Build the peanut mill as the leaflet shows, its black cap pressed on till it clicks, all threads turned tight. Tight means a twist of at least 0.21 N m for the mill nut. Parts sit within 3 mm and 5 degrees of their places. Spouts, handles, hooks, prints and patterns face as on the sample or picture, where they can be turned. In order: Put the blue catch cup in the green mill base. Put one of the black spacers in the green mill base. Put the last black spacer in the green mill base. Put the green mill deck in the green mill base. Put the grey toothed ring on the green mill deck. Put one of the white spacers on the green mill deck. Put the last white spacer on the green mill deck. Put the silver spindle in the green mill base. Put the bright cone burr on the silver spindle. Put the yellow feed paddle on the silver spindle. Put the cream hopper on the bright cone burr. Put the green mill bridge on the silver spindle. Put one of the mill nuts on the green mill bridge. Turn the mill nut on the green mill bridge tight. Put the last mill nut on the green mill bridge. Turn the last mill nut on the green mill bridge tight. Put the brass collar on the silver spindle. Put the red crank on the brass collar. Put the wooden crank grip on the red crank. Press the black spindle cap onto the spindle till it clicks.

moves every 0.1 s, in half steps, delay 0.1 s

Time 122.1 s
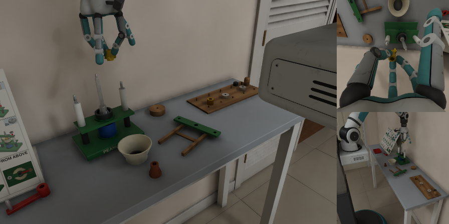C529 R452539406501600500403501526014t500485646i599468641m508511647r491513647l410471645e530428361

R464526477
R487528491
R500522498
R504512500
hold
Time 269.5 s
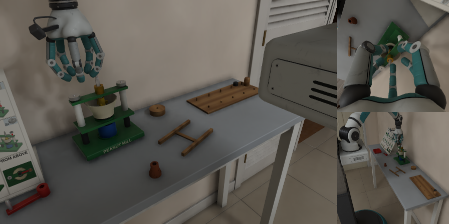C529 R439551387500600500461500592045t500470647i529490647m518524646r482525646l471491646e520435355

R465556421500484500500
R465560425500486500500
R468564426498486502500
R468568428498486502500
R470570430500486502500
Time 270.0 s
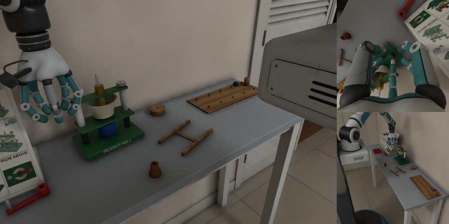C529 R429568367500600499449501586045t500470647i529490647m518524646r482525646l471491646e510446348

R470572432500486502500
R472576436500484502500
R475582444500486500500
R478582452500488500500
R487570469500492502500
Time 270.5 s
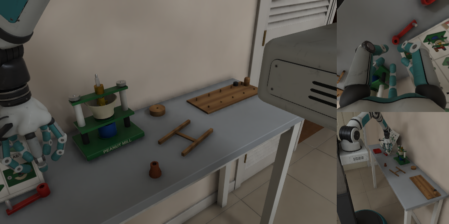C529 R421590351501600500438501579045t500470647i529490647m518524646r482525646l471491646e501464340

R497552484
R502526496
hold
R502498500
hold
hold
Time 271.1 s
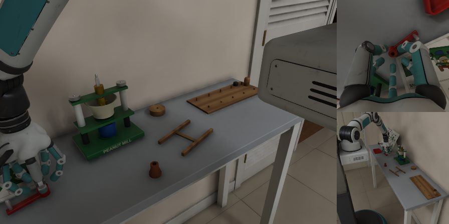C529 R420597349500600500437500578045t500470647i529490647m518524646r482525646l471491646e500470340

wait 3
R504508502t500504500i497501500m498498500r501498500l503501500
R504520502t500508500i494502500m496495500r503495500l506502500
R504524500t500510500i491503500m494492500r505492500l509503500
R502518500t500511500i489504500m493491500r507491500l511503500
R504510500t500509500i488504500m493490500r507491500l511504500
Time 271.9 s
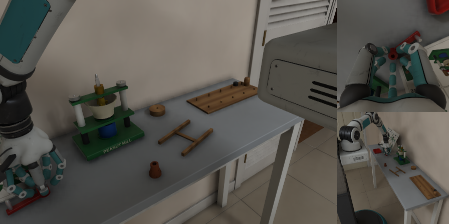C529 R420602350500600500437500578030t500479647i523492647m514519647r485519647l477493647e499474340

Rt500501500i495502500m497495500r506492500l505502500
Ri497501499m500500499r500500499l501500499
Rt500507496i492503495m495493495r504494495l508502495
Rt500514494i486505492m491488492r508489492l514505492
Rt500516492i482506489m488484489r511485490l519506489
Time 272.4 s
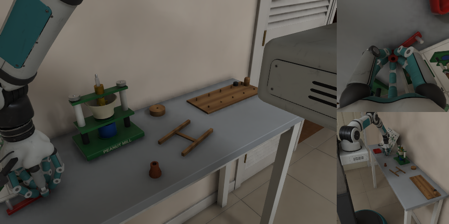C529 R420603350500600500437500578020t500483647i517495647m511515647r489515646l483494647e499474340

Rr511485489
Rr511484489
hold
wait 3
R502496498
Rr509484489
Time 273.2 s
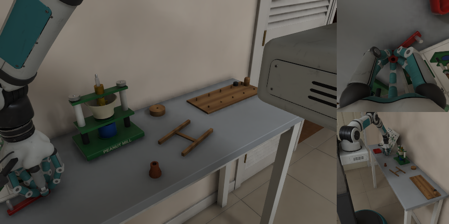C529 R420603350500600500437500578018t500484647i515495646m510514646r490515646l483495646e499474340

hold
hold
R504474502
R504450504500494500500
R507434511500468500500
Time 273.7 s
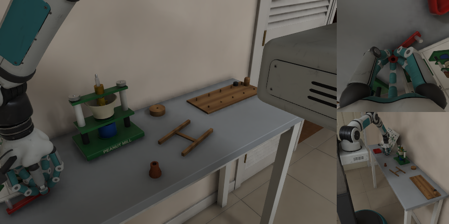C529 R420598350500600500436500577018t500484647i515495646m510514646r490515646l483495646e500470340

R513430517498442500500
R514430525498428500500
R517432529500426500500
R519436535502426500500
R521436536500426500500
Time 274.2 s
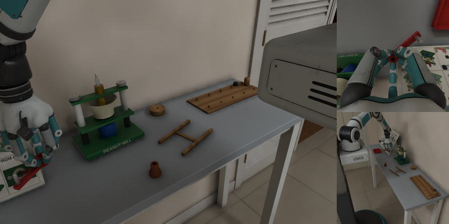C529 R424581357500600500403500526018t500484647i515495646m510514646r490515646l483495646e505456343

R521440536500426498500m488486490r509484490
R521442538500426500500
R522442540500426500500
R524442544500426500500
R526444544500426500500
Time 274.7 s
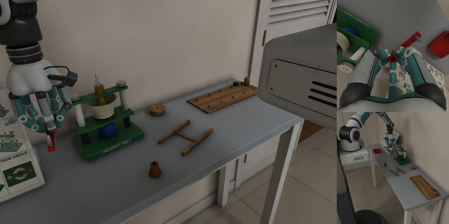C529 R429566368500600500409500459018t500484647i515495646m510514646r490515646l483495646e511445347

R526446544500426498500
R526448546502426498500
R526450548502426500500
R526450548500426500500
R526450548500426500500r508483490l519504489
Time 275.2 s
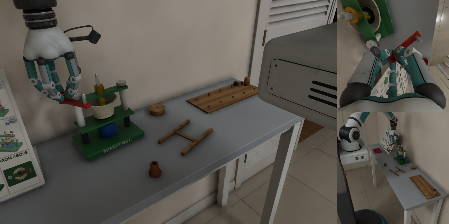C529 R435553380500600500455500411018t500484647i515495646m510514646r490515646l483495646e518436352

R528454550500426500500
R529456552500426500500
R529458552500426500500
R529462556500426500500
R533470559500428498500
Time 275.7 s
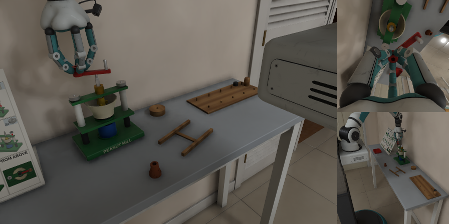C529 R442542394500600500521500402018t500484647i515495646m510514646r489514646l483494646e525431357

R533482557502436500500
R526506542502462500500
R516526525
R507530509500498500500
R502522502i483504490r509484490l519506489
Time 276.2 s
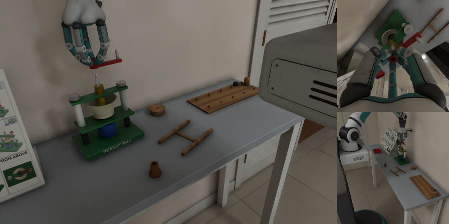C529 R447545404500600500549500413018t500484647i515495646m510514646r489514646l483494646e526432361

R504510500
R504502500
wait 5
R504498500
R504500500
R504504498
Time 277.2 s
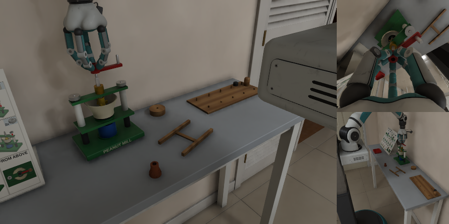C529 R447547404500600500549500413018t500484647i515495646m510514646r489515646l483495647e525433362

R504508498
R504508500
R504508500
R504508500
R504508498
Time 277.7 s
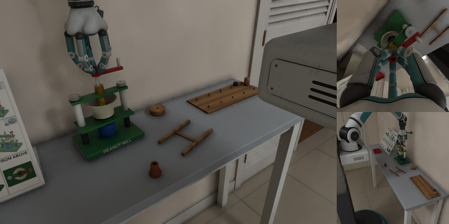C529 R447550404500600500549500413018t500484647i515495646m510514646r489515646l483495647e524434362

R502508500
R502510500
R504508500
hold
hold
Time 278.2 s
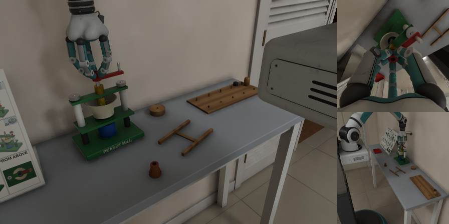C529 R447553404500600500549500413018t500484647i515495646m510514646r489515646l483495647e524435362

hold
R502510500
R502524500
R504520500
hold
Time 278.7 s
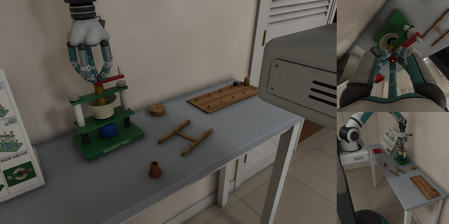C529 R447556404500600500549500413018t500484647i515495646m510514646r489515646l483495647e522437363

hold
hold
Rt499511494i488503493m492489493r507487492l515505491
R502496500t500504498i496501498m497496498r502496498l505502498
Rt500499500i501500500m500501500r499500500l499500500
hold
